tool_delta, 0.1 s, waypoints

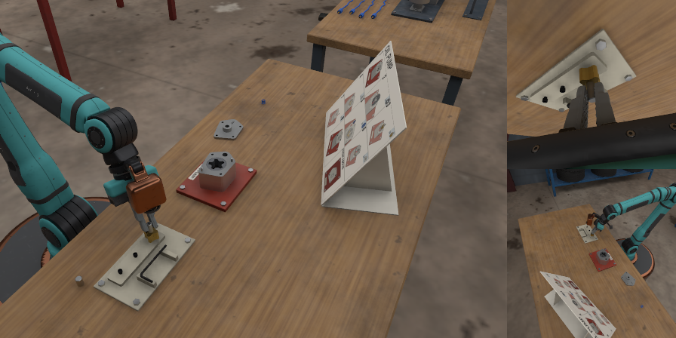R -231 755 670, 29 88 -39, 81 0 59, 11. Camera 815, 1 66 75, 100 -1 0

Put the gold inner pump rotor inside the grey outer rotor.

R489518470500500499489
